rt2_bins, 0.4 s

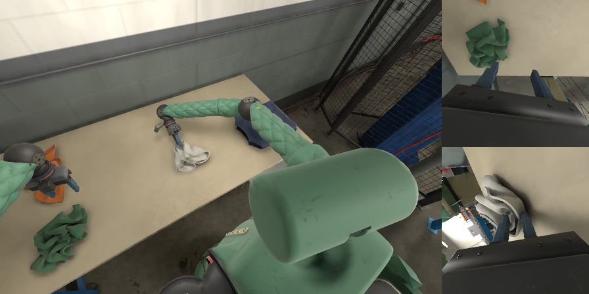R 764 -54 837, -81 0 -59, 59 0 -81, 25. L 638 465 1071, -9 2 -100, -26 -97 0, 68. Base. Camera 113 201 1828, 43 -38 -82, -56 -83 9

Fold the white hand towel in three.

0 140 128 132 127 122 128 197 128 128 128 128 128 128 97 128 128 128
